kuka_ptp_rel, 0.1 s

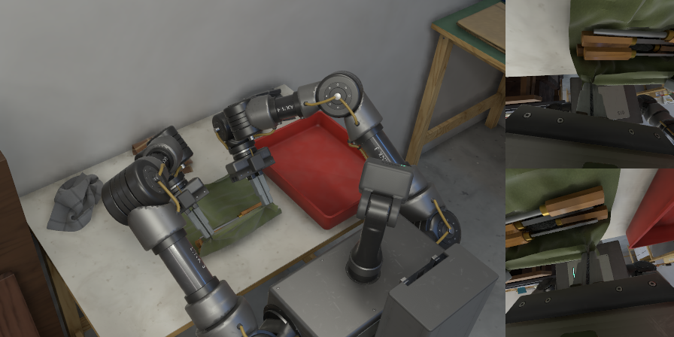R joints 132 -4 -136 84 -48 94 -3, 410 -52 88, -74 1 -67, -2 -100 0, 2. L joints 130 11 -133 91 -57 88 -23, 412 125 87, -74 -17 -65, -2 -96 28, 2. Torso joints 454. Base. Camera -387 659 1212, 56 -46 -69, -61 -79 3

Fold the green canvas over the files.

R: PTP_REL {A1 0.29, A2 -0.08, A3 -0.32, A4 -0.14, A5 0.15, A6 -0.36, A7 -0.11}
R: GRIP(0.0)
L: PTP_REL {A1 0.14, A2 0.15, A3 0.32, A4 -0.12, A5 -0.16, A6 -0.72, A7 0.30}
L: GRIP(0.0)
